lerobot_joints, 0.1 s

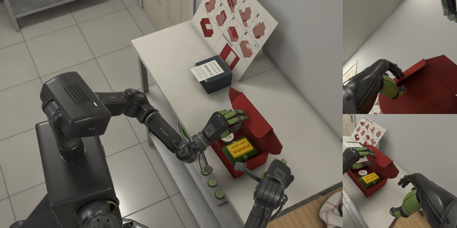R joints 85 52 -73 96 91 -55 16, 554 -157 1043, 0 30 -95, 85 50 16, 70, tips 15 5 124, 24 89 126, 6 89 125, -10 41 66, -21 39 60. L joints 45 25 -75 100 -68 -79 96, 584 87 1009, 98 15 -16, -16 -3 -99, 26, tips 15 -27 124, 23 -67 126, 6 -68 126, -10 -41 67, -21 -39 59. Torso joints 397. Base. Camera 89 -696 2244, 18 58 -80, 95 -32 -2
{"right_j1.pos": 85.1, "right_j2.pos": 52.3, "right_j3.pos": -72.9, "right_j4.pos": 96.3, "right_j5.pos": 90.9, "right_j6.pos": -55.4, "right_j7.pos": 16.5, "right_grip.pos": 73, "right_thumb_x.pos": 15.2, "right_thumb_y.pos": 4.6, "right_thumb_z.pos": 124.4, "right_index_x.pos": 23.8, "right_index_y.pos": 89.4, "right_index_z.pos": 125.5, "right_middle_x.pos": 6.1, "right_middle_y.pos": 89.3, "right_middle_z.pos": 125.0, "right_ring_x.pos": -9.6, "right_ring_y.pos": 40.6, "right_ring_z.pos": 66.5, "right_little_x.pos": -21.0, "right_little_y.pos": 38.7, "right_little_z.pos": 59.9, "left_j1.pos": 45.4, "left_j2.pos": 25.5, "left_j3.pos": -75.2, "left_j4.pos": 99.7, "left_j5.pos": -68.4, "left_j6.pos": -79.2, "left_j7.pos": 96.3, "left_grip.pos": 27, "left_thumb_x.pos": 15.0, "left_thumb_y.pos": -26.8, "left_thumb_z.pos": 124.1, "left_index_x.pos": 23.4, "left_index_y.pos": -66.8, "left_index_z.pos": 125.6, "left_middle_x.pos": 5.9, "left_middle_y.pos": -68.0, "left_middle_z.pos": 125.7, "left_ring_x.pos": -10.2, "left_ring_y.pos": -40.5, "left_ring_z.pos": 66.7, "left_little_x.pos": -21.4, "left_little_y.pos": -38.6, "left_little_z.pos": 59.1, "t1.pos": 396.7, "forward.pos": 0.0, "left.pos": 0.0, "turn_left.pos": 0.0}

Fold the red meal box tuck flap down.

{"right_j1.pos": 85.6, "right_j2.pos": 51.8, "right_j3.pos": -73.1, "right_j4.pos": 96.0, "right_j5.pos": 90.2, "right_j6.pos": -55.8, "right_j7.pos": 17.5, "right_grip.pos": 68, "right_thumb_x.pos": 15.3, "right_thumb_y.pos": 10.8, "right_thumb_z.pos": 124.4, "right_index_x.pos": 23.8, "right_index_y.pos": 83.8, "right_index_z.pos": 125.5, "right_middle_x.pos": 6.2, "right_middle_y.pos": 83.3, "right_middle_z.pos": 125.0, "right_ring_x.pos": -9.7, "right_ring_y.pos": 40.6, "right_ring_z.pos": 66.5, "right_little_x.pos": -20.7, "right_little_y.pos": 38.6, "right_little_z.pos": 59.9, "left_j1.pos": 45.2, "left_j2.pos": 26.0, "left_j3.pos": -74.7, "left_j4.pos": 102.4, "left_j5.pos": -67.0, "left_j6.pos": -79.6, "left_j7.pos": 93.8, "left_grip.pos": 27, "left_thumb_x.pos": 15.1, "left_thumb_y.pos": -24.7, "left_thumb_z.pos": 124.1, "left_index_x.pos": 23.4, "left_index_y.pos": -69.1, "left_index_z.pos": 125.7, "left_middle_x.pos": 5.9, "left_middle_y.pos": -67.1, "left_middle_z.pos": 124.8, "left_ring_x.pos": -10.2, "left_ring_y.pos": -40.3, "left_ring_z.pos": 66.9, "left_little_x.pos": -20.5, "left_little_y.pos": -38.7, "left_little_z.pos": 58.6, "t1.pos": 396.7, "forward.pos": 0.0, "left.pos": 0.1, "turn_left.pos": 0.0}
